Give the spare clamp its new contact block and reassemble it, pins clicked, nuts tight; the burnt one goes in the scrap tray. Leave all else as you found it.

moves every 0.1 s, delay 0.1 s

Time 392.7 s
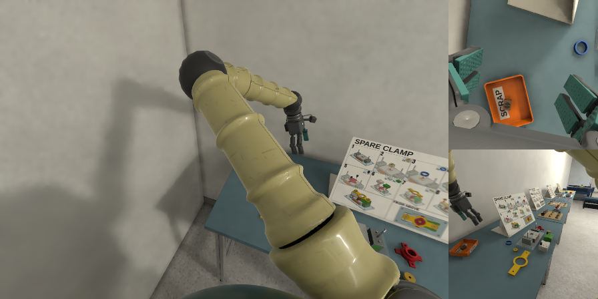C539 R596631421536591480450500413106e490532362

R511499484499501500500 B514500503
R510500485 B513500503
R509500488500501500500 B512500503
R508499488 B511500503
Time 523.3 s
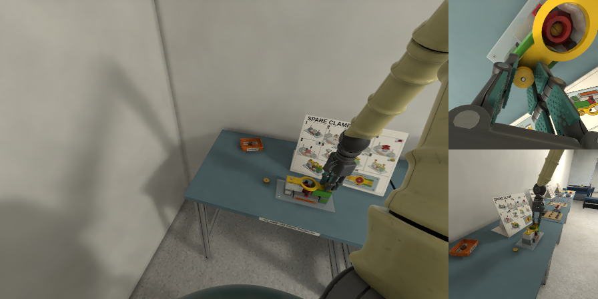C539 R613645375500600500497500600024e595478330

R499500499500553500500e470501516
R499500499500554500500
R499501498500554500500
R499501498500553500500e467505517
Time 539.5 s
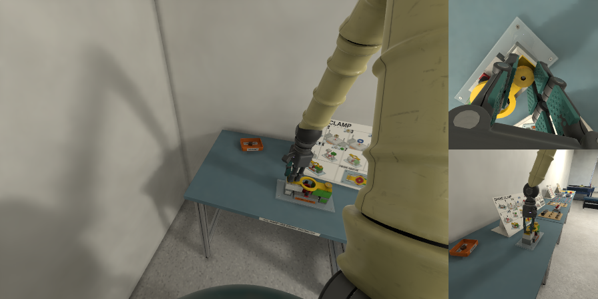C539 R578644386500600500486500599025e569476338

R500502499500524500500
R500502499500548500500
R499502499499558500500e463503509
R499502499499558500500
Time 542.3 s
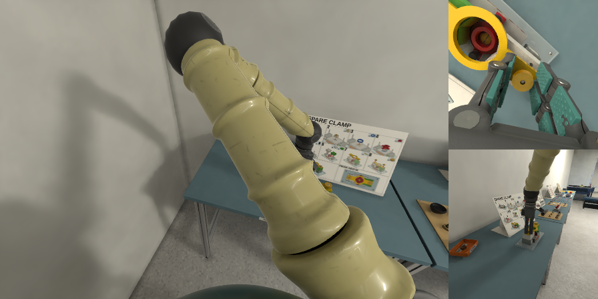C539 R578644386500600500400500490033e487515352

R500499500500453500500e512485498
R500499500500447500500e516482498
R500499500500446500500e519480498
R499499500500446500500e520479497
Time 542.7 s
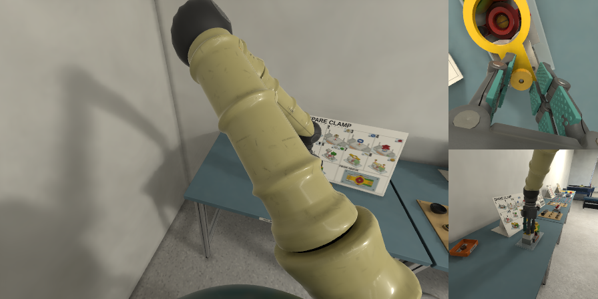C539 R578645386500600500423500436032e493509351

R500499500500446500500e523479497
R500499500500446501500e526478497
R500499500500445500500
R499499500500443500500e533476495
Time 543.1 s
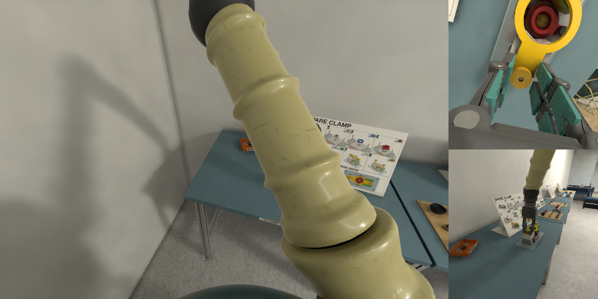C539 R578645386500600500493500400033e503500350

R499499500500441500500
R500499500500441500500e540476494
R500499500500441500500
R500499500500441500500
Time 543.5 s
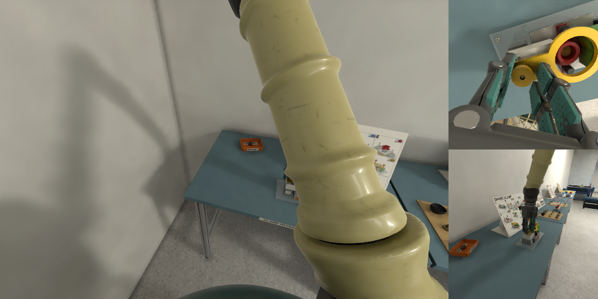C539 R578645386500600500572500430032e518489348

R500499500500441500500e545482492
R500499500500441500500
R499499500500441500500
R499499500500442500500
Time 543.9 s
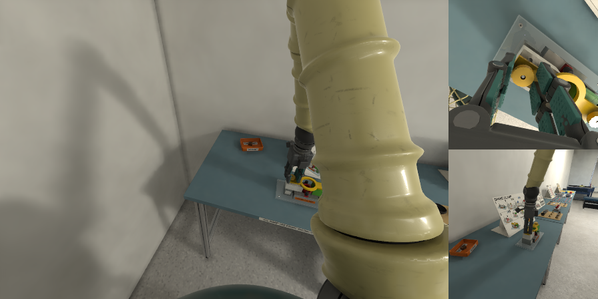C539 R578645386500600500599500511032e538481344

R500499500500442500500e537493493
R500499501500441500500
R499500500500441499500
R499500500501442500500
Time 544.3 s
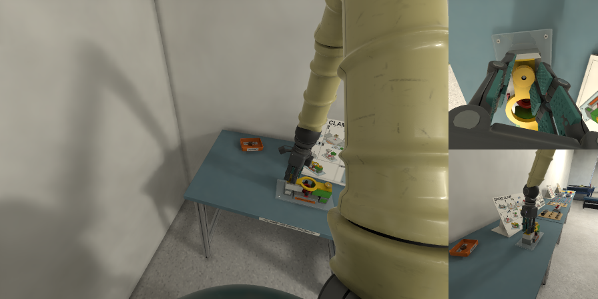C539 R578645386500600500554500584032e556477341

R500499499500442500500e533498493
R500499499500441500500
R499499500500441499500
R499499500500442499500e531502493
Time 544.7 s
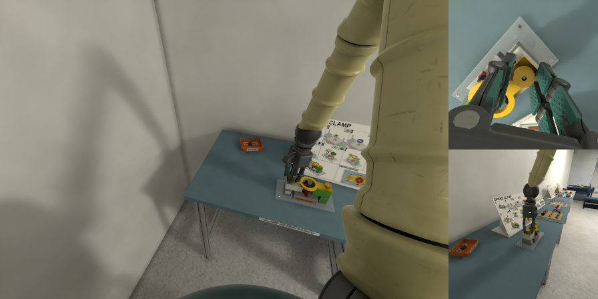C539 R578645386500600500470500595032e570477338

R500499500500442500489
R500500500500459500500e525503495
R500500500500483500500
hold
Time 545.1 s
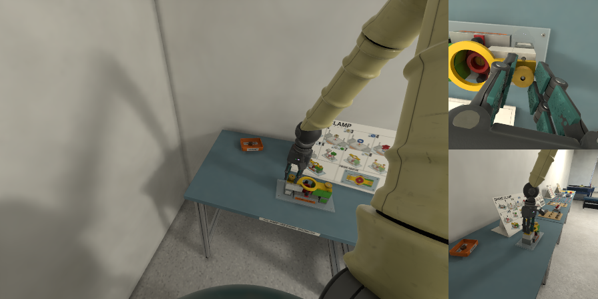C539 R577644386500600500411500546025e583478336

hold
R500500500501501500495
hold
R500500500500500500500
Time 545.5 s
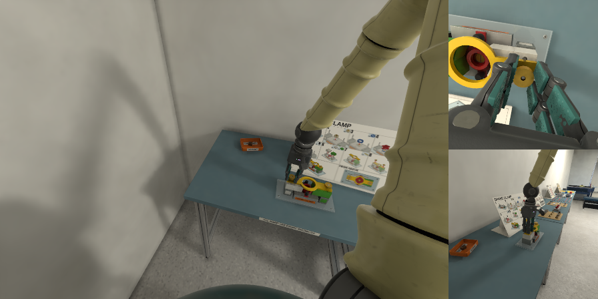C539 R578645386500600500410500543025e584478336

hold
R500500500500501500500
R500500500500517500500
R500500500500539500500
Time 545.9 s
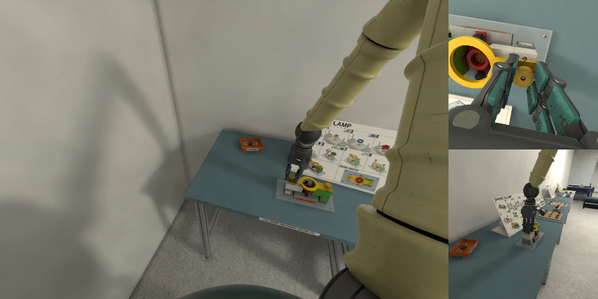C539 R578645386500600500410500544024e584478336

R500500500500552500500
R500500499500555500500e465498508
R500500499500555500500
R500501499500555500500
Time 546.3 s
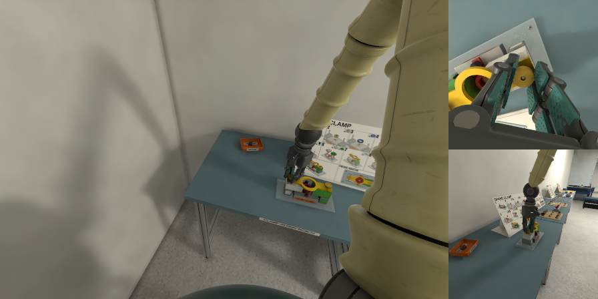C539 R578645386500600500457500590024e573477338

R500501499500556500500
R500501499499556500500e464503508
R500501499499555500500
R500501499499555500500
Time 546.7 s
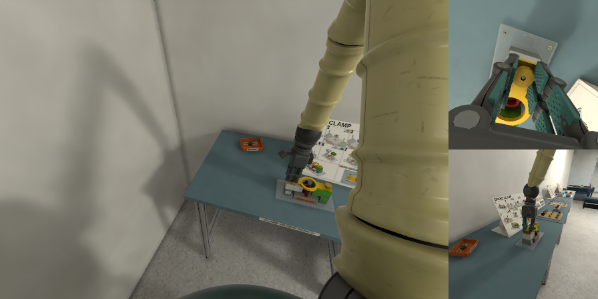C539 R578645386500600500537500593024e560477340

R500501498499555500500e459507509
R500501498499555500500
R500501498499556499500
R500501498499556499500e453515509
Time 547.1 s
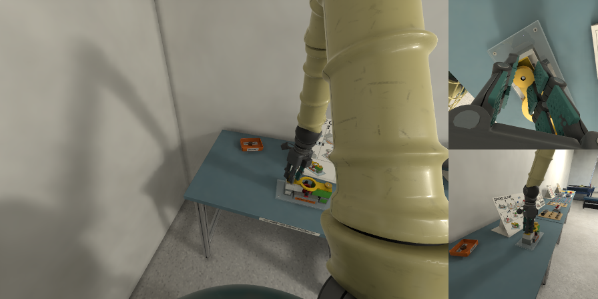C539 R578645386500600501593500536024e545479343

R500501498499555500500e452518509
R500502497499555500500
R500502497499555500500
R500502497499555499500e452526509
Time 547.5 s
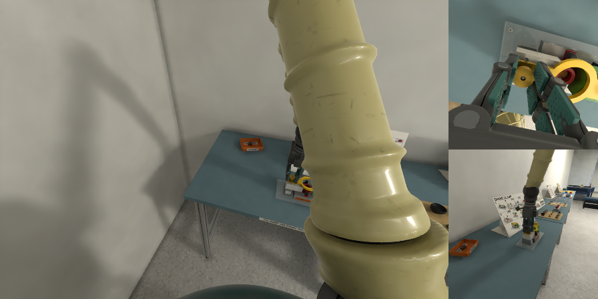C539 R578644386500600501590501456024e526485346

R500502497499556499500
R500502497499556500500e458529508
R500502497499555500500
R500502497499555500500
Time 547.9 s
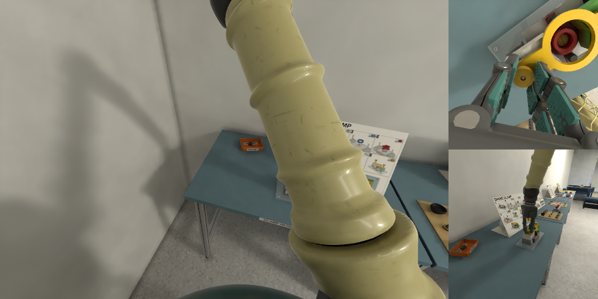C539 R578644386500600501528501404024e509495349

R500502497499556500500e469527505
R500502497499556500500
R500502497499554499500e475525504
R500503496499553500510
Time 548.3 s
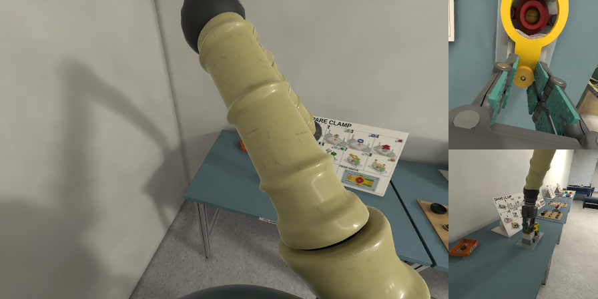C539 R578644386500600501449501414024e496505350

R500503497499540500508e485518503
R500502497498518500500
R500500499499504500500
hold
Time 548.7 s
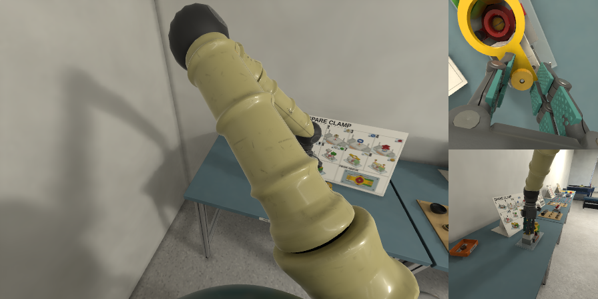C539 R578645386500600500411500454035e490512351

R500500499500486500500
R500500500500464500500e510488499
R500499500500451500500
R500499500500447500500e519480497
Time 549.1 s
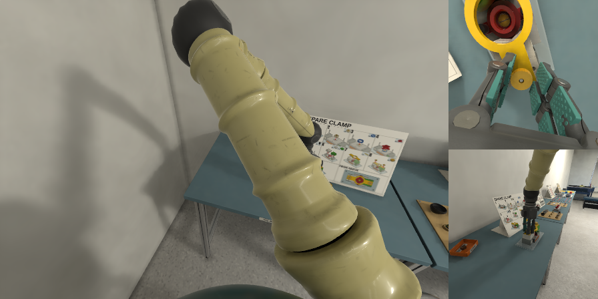C539 R578645386500600500425500434033e493510351

R500499499500446500500
R499499500500445500500e524478496
R499499500500444500500
R499499500500442500500e531477495
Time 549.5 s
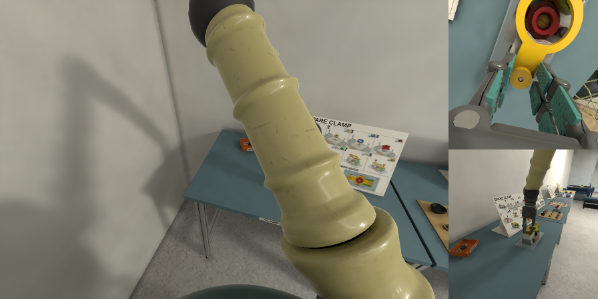C539 R578645386500600500495500400033e502501350

R500499500500441500500
R500499500500441500500e539476494
R500499500500441500500
R500499500500441500500
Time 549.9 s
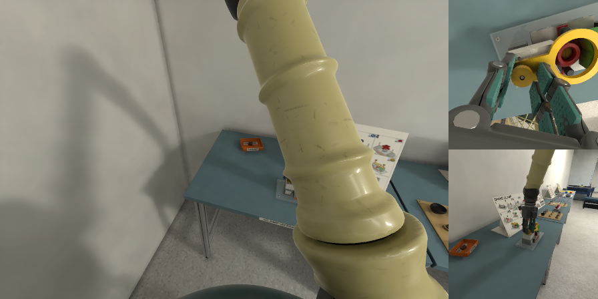C539 R578645386500600500574500432033e517490348

R500499500500441500500e545481492
R500499500500441500500
R499499500500441500500
R499499500500441500500e541489493
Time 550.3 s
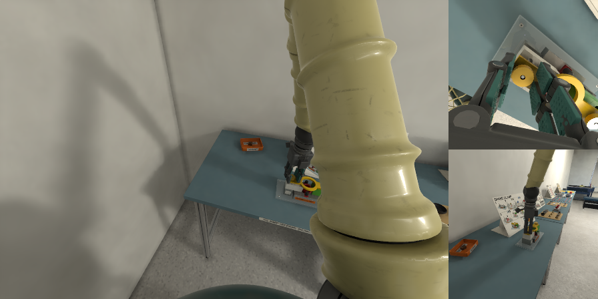C539 R578645386500600500599500514033e537481345

R500499500500442500500
R500499500500442500500
R500500500501441500500
R499500500501441500500e532497493
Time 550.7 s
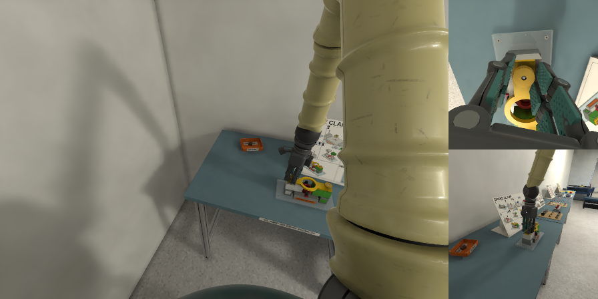C539 R578645386500600499552500585033e555478342

R500499500500442499500
R499499500500442499500
R499499500500441500500
R500499499500441500500
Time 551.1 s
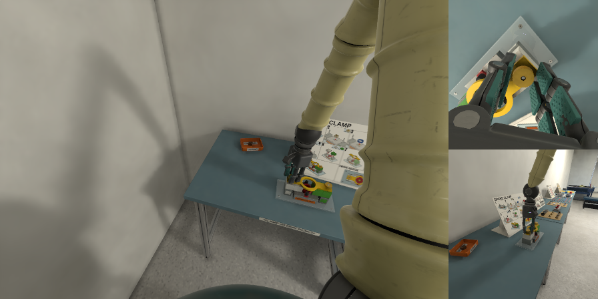C539 R578645386500600500467500594033e569477339

R500500499500442499500e532503493
R499500500500442499500e533504493
R499499500500447500489
R501499500500468500500e521503495
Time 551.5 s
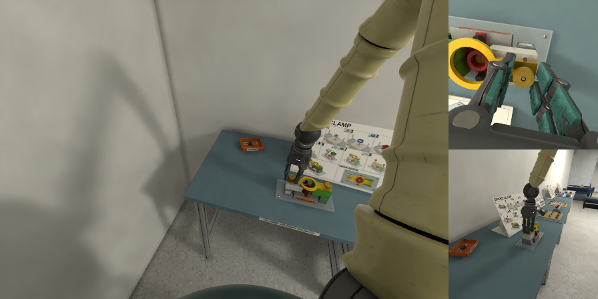C539 R578645386501600500406501534033e584478336

hold
R499500500500499500500
hold
R500500500500501500495
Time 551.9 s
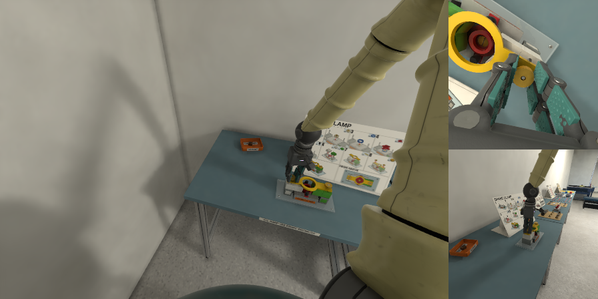C539 R578645386500600500400500506025e590479334

hold
hold
R500500499500525500500
R500500499500549500500
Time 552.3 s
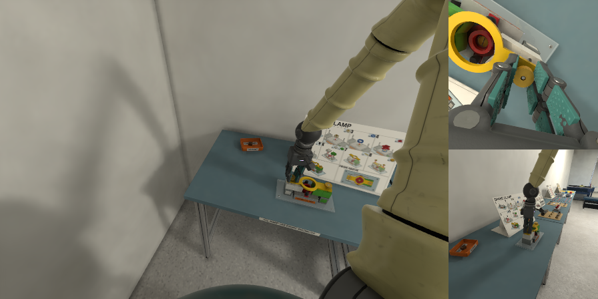C539 R578645386500600500400500506025e590479334

R499500499500558500500
R499500499500558500500e461496509
R500500499500558500500
R500500499499558500500
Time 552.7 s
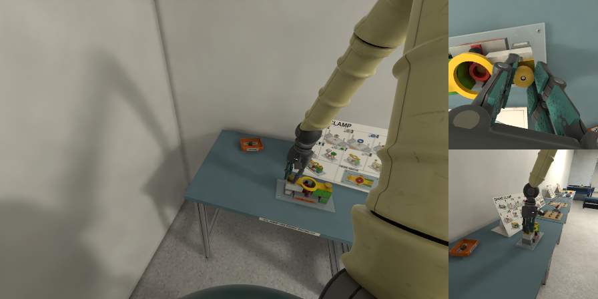C539 R578645386500600500433500574024e576477337

R500500499499558500500
R500501499499558500500e462502508
R500501499499558500500
R500501499499558499500
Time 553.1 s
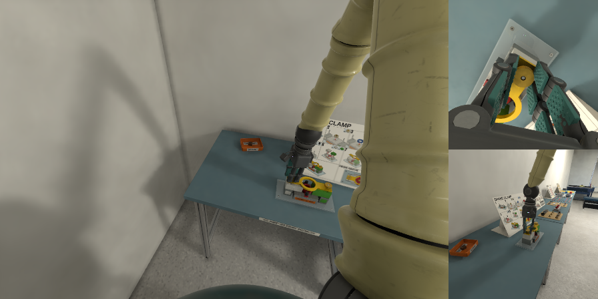C539 R578645386499600500514500599024e563477340

R500501498499558499500
R500501498499558500500e457508509
R500501498499558500500
R500501498499558500500
